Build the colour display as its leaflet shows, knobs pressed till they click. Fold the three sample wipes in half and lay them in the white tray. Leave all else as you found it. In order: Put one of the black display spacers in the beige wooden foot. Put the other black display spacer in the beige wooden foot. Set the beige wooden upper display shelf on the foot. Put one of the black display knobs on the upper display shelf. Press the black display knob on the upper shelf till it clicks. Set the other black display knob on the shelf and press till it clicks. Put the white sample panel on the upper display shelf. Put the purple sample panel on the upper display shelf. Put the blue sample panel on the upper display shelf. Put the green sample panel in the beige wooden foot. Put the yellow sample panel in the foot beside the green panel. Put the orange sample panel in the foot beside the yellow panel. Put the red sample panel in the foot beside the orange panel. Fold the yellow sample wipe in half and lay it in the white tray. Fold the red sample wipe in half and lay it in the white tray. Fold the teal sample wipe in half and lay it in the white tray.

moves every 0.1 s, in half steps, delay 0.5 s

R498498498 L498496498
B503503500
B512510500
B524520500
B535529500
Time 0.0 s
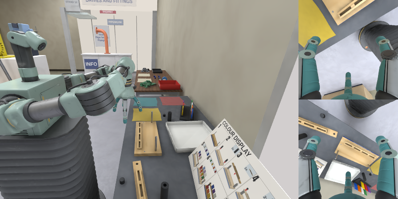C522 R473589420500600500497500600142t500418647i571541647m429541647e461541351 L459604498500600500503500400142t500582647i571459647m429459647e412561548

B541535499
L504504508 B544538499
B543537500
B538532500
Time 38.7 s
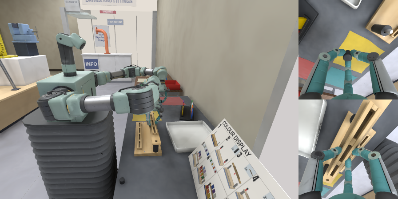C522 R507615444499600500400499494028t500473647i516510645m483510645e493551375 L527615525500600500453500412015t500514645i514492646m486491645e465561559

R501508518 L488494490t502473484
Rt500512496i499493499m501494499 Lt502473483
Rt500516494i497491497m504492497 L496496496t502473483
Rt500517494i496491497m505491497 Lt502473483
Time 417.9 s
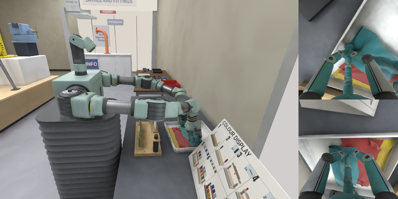C522 R573644435517598500413515548007t500487647i509506646m490505647e507571392 L569647491514599501593487465001t500508648i506495649m492495649e497574521

R501478512502504498500
R501478514502504498500t500501500i500499500m501500500
R501480514502504496500
R503482516500506496500
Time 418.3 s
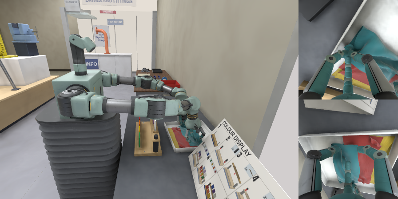C522 R574641436518598500414516549051t500466647i529517647m471516647e507569393 L569647491514599501593487465001t500508648i506495649m492495649e497574521

R503484516
R503484518500506496500
R503486516
R501486514
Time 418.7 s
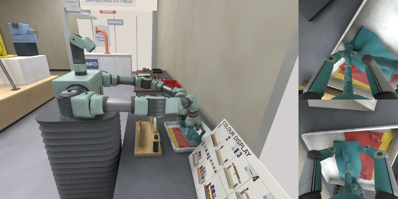C522 R574637438519598501416516551050t500467647i529517647m471516647e507567395 L569647491514599501593487465001t500508648i506495649m492495649e497574521

R501488510502502498500
R499490508
R498494504500502498500
hold
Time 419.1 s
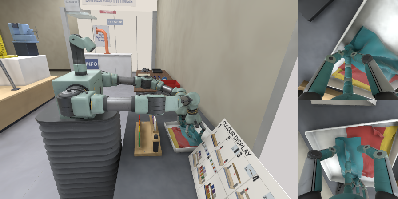C522 R575635441521598500417518554050t500467647i529517647m472516647e507566397 L569647491514599501593487465001t500508648i506495649m492495649e497574521

R496496500
hold
hold
R498500498502506500500t500505500i495497500m505497500
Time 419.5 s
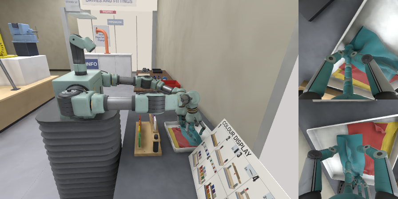C522 R576634442522598501418518555050t500467647i529517647m472516647e507566399 L569647491514599501593487465001t500508648i506495649m492495649e497574521

R500504498504512500500
R502510498506522500500t500505500m505497500
R504514500508530501500t500505500i495497500m504498500
R506518498508536499500t500504499i495497498m505497498
R508520499508538499500t500512495i484491493m515491493
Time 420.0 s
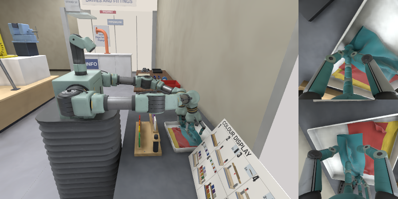C522 R576634443522597500419519555050t500467647i529517647m472516647e507565400 L569647491514599501593487465001t500508648i506495649m492495649e497574521

R508520499508538499500t500504499i496498499m504497499
R506518498508536501500t500507498i492495497m508495497
R504520498508532501500t500495503i507504504m493504504
R502524498506526500500
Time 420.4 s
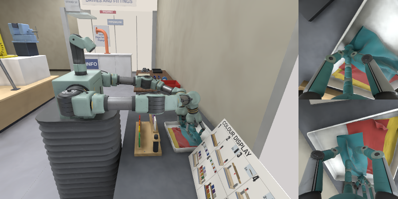C522 R577636443522598501426516565036t500474647i523513647m478513647e507568401 L569647491514599501593487465001t500508648i506495649m492495649e497574521

R500528498504518498500i507504503
R498532498m497502501
R496530498t500499500
R496526500
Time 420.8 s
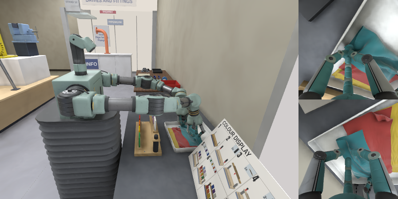C522 R579639443522597500439514578018t500481644i514508644m486508644e507570404 L569647491514599501593487465001t500508648i506495649m492495649e497574521

R494520500
R494516500
hold
hold
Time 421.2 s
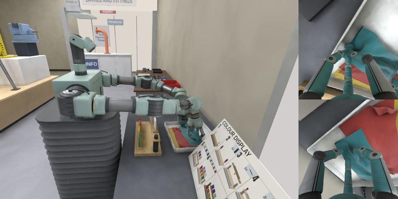C522 R580644443522597501448511585030t500477647i520512647m480511647e506574407 L569647491514599500593487465001t500508648i506495649m492495649e497574521

R492498497
hold
hold
hold
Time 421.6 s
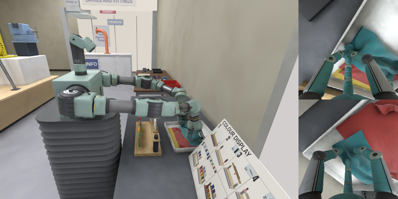C522 R581648443523597501449511585031t500476647i521512647m479512647e505577409 L569647491514599500593487465001t500508648i506495649m492495649e497574521

hold
hold
hold
R490494495
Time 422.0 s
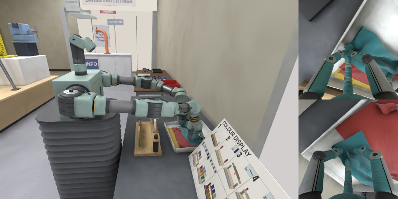C522 R581649443523597501449511585031t500476647i521512647m479512647e505577410 L569647491514599500593487465001t500508648i506495649m492495649e497574521

hold
hold
R492496497
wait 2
R494498500t500505500i496498500m505497500
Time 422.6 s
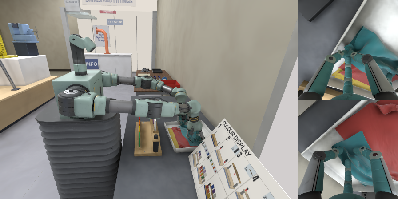C522 R581648443523597501449512585031t500476647i521512647m479512647e505577409 L569647491514599500593487465001t500508648i506495649m492495649e497574521

R494500500
Rt500505500i495497500m505497500
R494500498t500505500i495497500m505497500
R494500498t500505500i495497500m505497500
R494502498t500505500i495497500m505497500
R492502499t500505500i495497500m505497500
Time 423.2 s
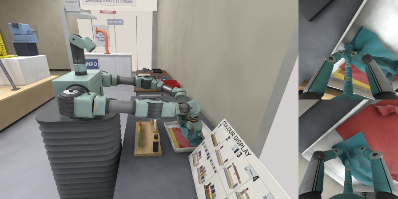C522 R580648443523597500449512585030t500477647i520511647m480511647e506577408 L569647491514599500593487465001t500508648i506495649m492495649e497574521

R492502499t500505500i495497500m505497500
Rt500505500i495497500m506497500
Rt500505500i495497499m506497499
Rt500505500i494497499m507496499
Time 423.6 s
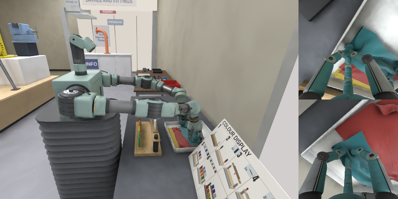C522 R581649443523597500449511585016t500484647i514508647m487507647e505578409 L569647491514599500593487465001t500508648i506495649m492495649e497574521

Rt500506499i493496498m508496498
Rt500507499i497499498m505498498
Rt500506497i491495495m510495494
Rt500511494i485491491m517491490
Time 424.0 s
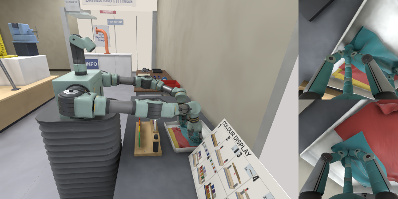C522 R581650443523597501449511585004t500491647i509505648m491504648e505578410 L569647491514599500593487465001t500508648i506495649m492495649e497574521

Rt500514491i479487487m522488486
Rt500515492m522488486
hold
hold
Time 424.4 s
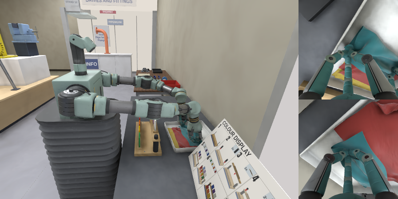C522 R581650443523597501449511585002t500493648i509506649m492504650e505578410 L569647491514599500593487465001t500508648i506495649m492495649e497574521

R492492495500498500500 L496494498500498500500
R492488493500496500500 L496492496500496500500
R491484491500494500500 L496490494498494500500
R489480489498492500500 L498488494498492500500
R489478487498490500500 L498486494498490500500
R489476487498490500500 L499484492498490500500
R491478487498490500500 L496484494500490500500
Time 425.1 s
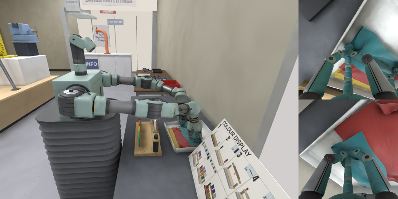C522 R581650443523597501449511585001t500493648i509505649m493503649e505578410 L569647491514599501593487465001t500508648i506495649m492495649e497574521

R491482489498492500500 L496486494500492500500
R491484491498494500500 L496488496500494500500
L496492498500496500500
R492490495500496500500 L496494498
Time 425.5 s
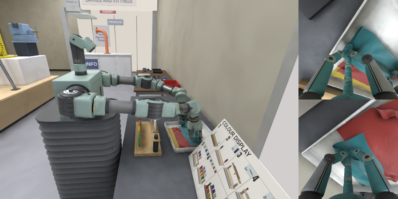C522 R580648442523597501445512583001t500493648i509505649m493503649e506576406 L569646490514599500594487469001t500508648i506495649m492495649e498573520

L496496498500498500500
L496496500
R496496500500500500500
hold
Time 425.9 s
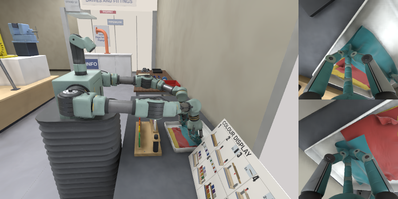C522 R579645440522597501441513580001t500493648i509505649m493503649e506574403 L569644489514599501596487474001t500508648i506495649m492495649e498572519

hold
hold
R494496498
hold
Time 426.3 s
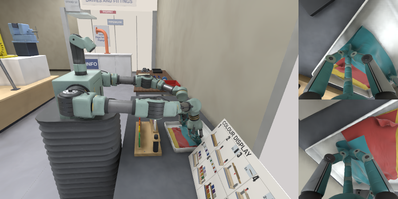C522 R579644440522597501440513579001t500493648i509505649m493503649e507574402 L569644489514599501596487475001t500508648i506495649m492495649e498572519

R494494498500498498500 L494496500
R496492496498496498500 L494494500
R497488492498492496500 L494490498498498498500
R499484488496488494500 L494484498
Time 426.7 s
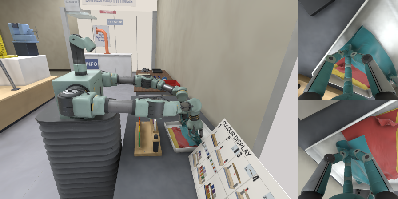C522 R579644440522597501440513579001t500493648i509505649m493503649e507574402 L569644489514599501596487475001t500508648i506495649m492495649e498572519

R499482486497484492500 L492482497
R499480484495482490500 L492480495500498498500
R501480484495482490500 L492480497500496496500
R501478484495482490500 L492480495
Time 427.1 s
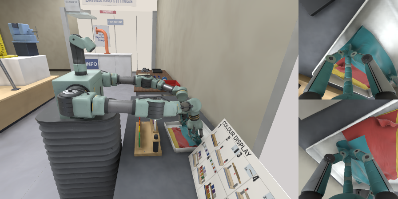C522 R580644439523597501439514578001t500493648i509505649m493503649e507573401 L569644489514599501596487475001t500508648i506495649m492495649e498572519

R501480486495482490500 L492480497
R501480486495484490500 L492482495498498498500
R501484488495486492500 L494486498
R501486490496490494500 L494488498498498498500
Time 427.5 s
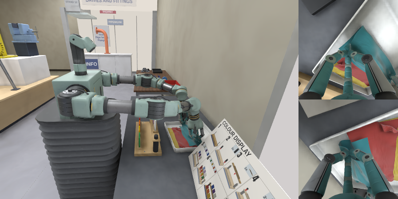C522 R580642438527596501434518573001t500493648i509506649m493503649e507572397 L569641488515599500596485476001t500508648i506495649m492495649e498571520

R499490492498492496500 L496490500500498498500
hold
hold
hold
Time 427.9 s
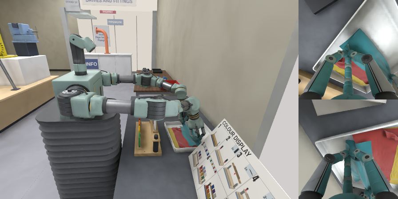C522 R581639435532595501428524566000t500493648i509506649m493502649e507569392 L568639487517599500596484478001t500508648i506495649m492495649e498569522

R498496498
hold
hold
hold
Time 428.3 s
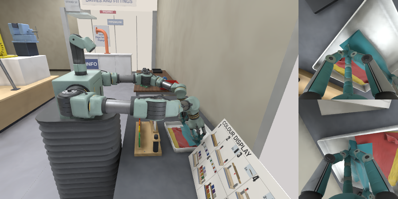C522 R581638434534594501426526562000t500494648i509506649m493502649e507568390 L568638487517598500596483479001t500508648i506495649m492495649e497568523

R498496500500502498500 L500494502500500498500
R502496500502504498500 L504490502500498496500
R506496500502508496500 L512484501499496492500
R508496499504512494500 L518480501499494490500
R510496499505512492500 L522476502499494488500
R510494501507514492500 L524476502499494486500
R512494501507514492500 L524476502499494486500
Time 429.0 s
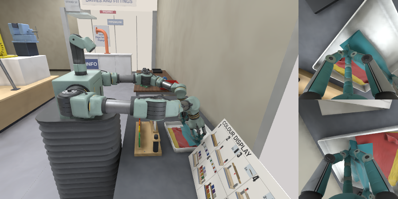C522 R582638434535594501426526562000t500494648i509506649m493502649e507568390 L569638487518598500596483479001t500508648i506495649m492495649e497568523

R512494501507514492500 L526476502499494486500
R514496501507514492500 L526476502499494486500
R514496501507516492500 L526476500499494484500
R516496501507516492500 L526476500499492484500
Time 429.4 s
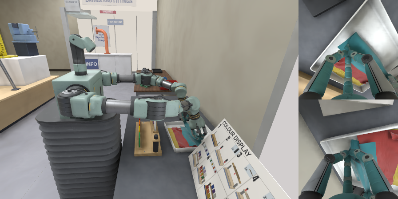C522 R584638434537593501430527567000t500494648i509506649m493502649e507569390 L571635487522598500596478482001t500508648i506495649m492495649e497567523

R516496501507516490500e501514520 L526478500499492486500e503510486
R516496501507514490500e499518516 L526478502499494486500
R514496501507514490500 L526480502499494486500
R514494501507512490500 L528482502499496486500
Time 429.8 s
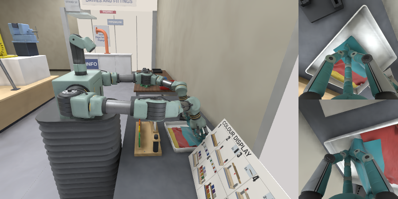C522 R586637435541591502437527573000t500494648i509506649m493502649e507570391 L576632488529596500595471485001t500508648i506495649m492495649e498566523

R516494501507512490500 L528482502499496486500
R516494501507510490500 L528482502499496486500
R516496501507510490500 L528482502499496486500
R514496501507510490500 L528484502497496486500
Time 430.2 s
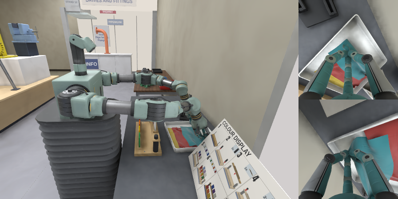C522 R590637435545589501445527579000t500494648i509506649m493502649e507572392 L582628488538593501592463489001t500508648i506495649m492495649e498566522

R514498501507512492500 L528484502497496486500
R512496503505510492500 L526486502497496486500
R512496503505510492500 L522486502499496488500
R508496501 L516488501499496490500
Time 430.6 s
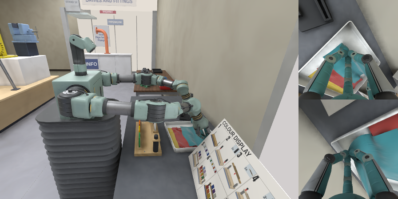C522 R593636435550587502452526584000t500494648i509506649m493502649e507573393 L587626488544590501589456491001t500508648i506495649m492495649e498567520

R504496498504506494500 L512490501
hold
R498496498
L496496500500500498500
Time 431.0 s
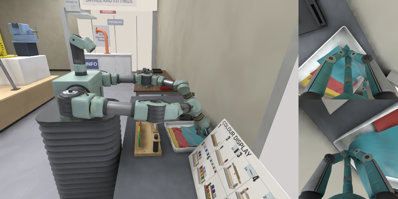C522 R596636436553584501458525587000t500494648i509506649m493502649e507574395 L593624488551586501586449494001t500508648i506495649m492495649e498567518

hold
L496496502
hold
hold
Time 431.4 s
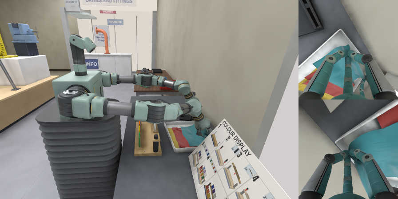C522 R597636436556583501461525589000t500494648i509506649m493502649e507575395 L595623488554584501584447495001t500508648i506495649m492495649e498568517

hold
hold
R496496500
R498498500
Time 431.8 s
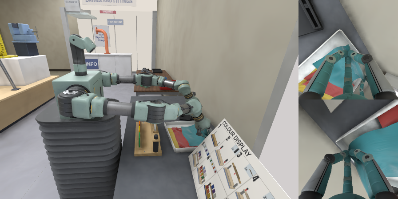C522 R598636436556583502461524589000t500494648i509506649m493502649e507575395 L595623488554584501584446495001t500507648i506495649m492495649e498568517

hold
hold
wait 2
R492498499496496502500 L490498499500500502500
R486500499492492503500 L484502499500500504500
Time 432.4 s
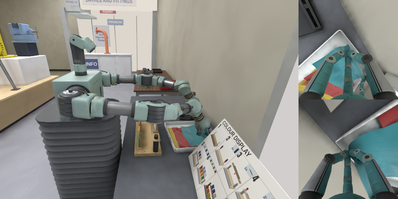C522 R598636436556583502461524589000t500494648i509506649m493502649e507575395 L595623488554584501584446495001t500507648i506495649m492495649e498568517

R482502499486486505500 L476508500501500508500
R476504498481482507500 L470512500501502510500
R474506496477480506500 L468514500501502512500
R472506496477480508500 L466516500501502512500
R472506498477478508500 L466516498501502512500
R472508498477478508500 L466516498501502512500
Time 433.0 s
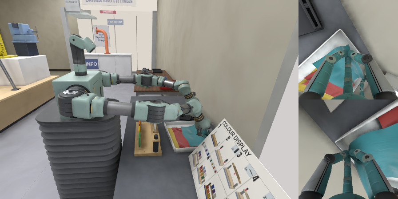C522 R598637436555583501460526588000t500494648i509506649m493502649e507575396 L595623488553585501585447495001t500507648i506495649m492495649e498568517

R472508498477478508500 L466516498501502512500
R470508496475478508500 L466518498501502512500
R472506496477478510500 L466518498501500512500
R472506496477476510500 L468518500501500512500
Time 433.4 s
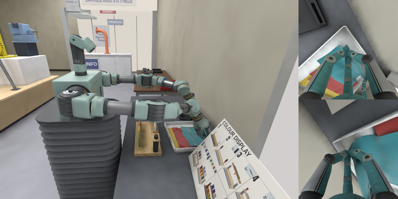C522 R594638436552585497450533580000t500494648i509506649m493502649e507574396 L591626488548588501587452494001t500507648i506495649m492495649e498568518

R472506496479476511500 L470516498501502512500
R472506496479474511500 L472516500499502512500
R474506496479474513500 L472516498499502512500
R474504496481474513500 L472516498499502512500
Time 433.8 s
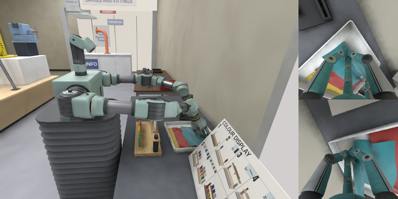C522 R590640435549587493439540569000t500494648i509506649m493501649e507572397 L586629488542591501590458493001t500507648i506495649m492495649e498568520

R476504496483476511500 L470518498501502514500
R478502496485478509500 L470518498501502514500
R480502497485482507500 L470518498501502512500
R482502497487484507500 L470520498501500512500
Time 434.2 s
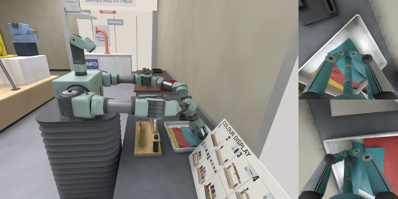C522 R587641435545588488429544555000t500494648i509506649m493501649e507571397 L581632487536593501593464492001t500507648i506495649m492495649e498569520

R484502497489486507500 L470520500501502512500
R484502497489486507500 L470520500499502512500
R484502497490486505500 L470520498499502512500
R484500497490486505500 L470520498499500512500
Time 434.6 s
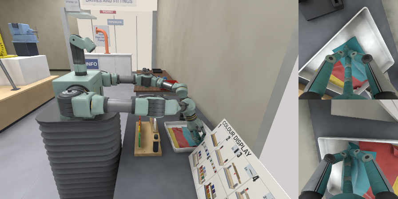C522 R583643434541590485419544539000t500494648i509506649m493501649e507570398 L577636487529596501595472491001t500507648i506495649m492495649e498570520

R484500499487484507500 L472518498501502512500
R486502497487482509500 L476514498501502512500
R486506497487484507500 L480516499
R486512495492488505500 L484520501
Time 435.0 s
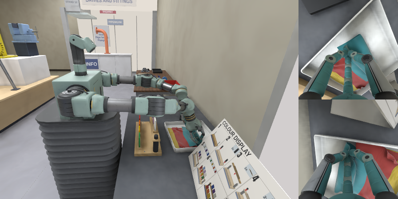C522 R581643434539590483415543531000t500494648i509506649m493501649e507569398 L573639487523597501597477490001t500507648i506495649m492495649e498571520

R488514497494492504500 L488522501
R490514497 L492522501
R494512498 L496518502
R496508496 L498514502
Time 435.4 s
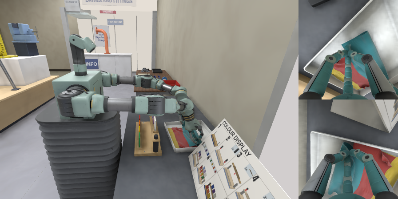C522 R579644434537591481411541520000t500494648i509506649m493501649e507569399 L569643486517599501598484489001t500507648i506495649m492495649e498572520

L498508500
hold
R498498498
hold
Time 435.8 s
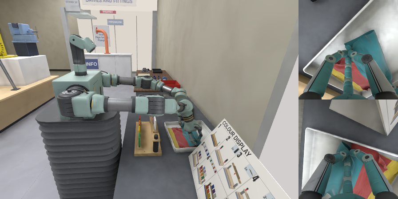C522 R578646433536591479409539514000t500494648i509506649m492501649e507569400 L567646486514599500598486489001t500507648i506495649m492495649e498574520

hold
R496498498
hold
R496496498t500507495i487491491m514496491
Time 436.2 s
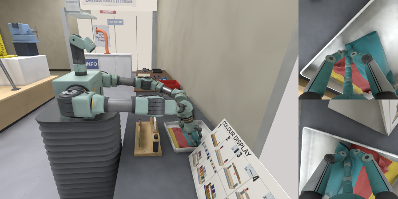C522 R577648433536591479409539513001t500494648i508506649m492501649e507570400 L568649486515599500598486489001t500507648i507495649m492495649e498576519

Rt500493498i501499496m499504496
R496494500t500484499i511505498m488510498
R496494502t500483500i513506499m487512499
R496494504i512506500m488510500
Rt500496500i505503500m495504500
R498494504
hold
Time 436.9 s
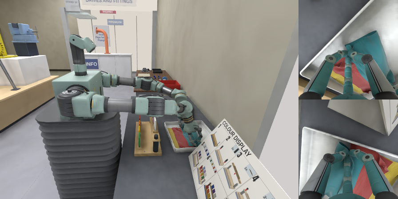C522 R577648433536591479409539513002t500492647i508506648m491501648e507570400 L568649486515599500598486489001t500507648i506495649m492495649e498576519

R498494502
R496494502
R496494502
hold
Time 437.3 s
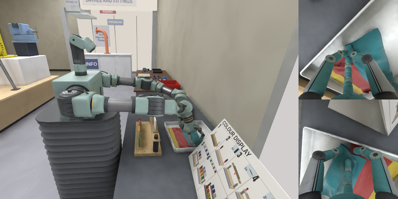C522 R577648433536591479409539513033t500476647i521512646m479512646e507570400 L568649486515599501598486489001t500507648i506495649m492495649e498576519

hold
hold
R496490500504502500500t500495500i504502500m496502500
R496484502508506501500i505503500m495503500
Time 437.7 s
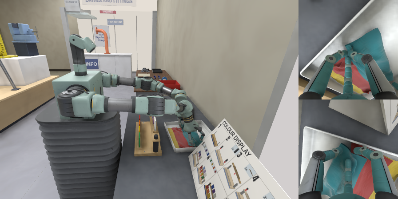C522 R578647434536591479409539513033t500476647i521512646m479512646e507570401 L568649486515599501598486489001t500507648i506495649m492495649e498576519

R494472502512510503500
R494466504516512505500t500498500
R494462506518516505500m499500500
R491464507520518505500
R491466507522522506500
